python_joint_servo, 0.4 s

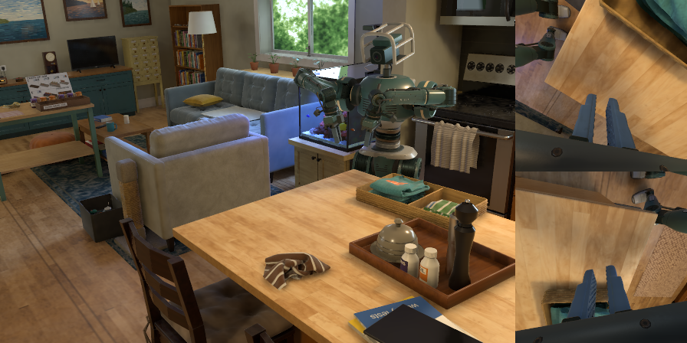R joints 115 19 -113 78 128 -76 -42, 505 -44 193, -8 21 -97, -100 -4 7, 15. L joints 106 29 -97 83 113 -85 -35, 502 94 194, -6 -20 -98, 100 3 -7, 15. Torso joints 459. Base. Camera 2542 892 843, -78 -53 -33, -55 84 -5
right.servo_j([2.015, 0.332, -1.970, 1.355, 2.234, -1.326, -0.734])
right.gripper.move(0.015)
left.servo_j([1.852, 0.509, -1.696, 1.450, 1.979, -1.492, -0.608])
left.gripper.move(0.015)
torso.move(0.459)
base.move(0.000, 0.000, 0.000)

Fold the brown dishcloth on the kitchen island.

right.servo_j([2.015, 0.332, -1.970, 1.354, 2.235, -1.326, -0.735])
left.servo_j([1.852, 0.508, -1.696, 1.449, 1.979, -1.493, -0.608])
base.move(0.008, -0.044, 0.076)
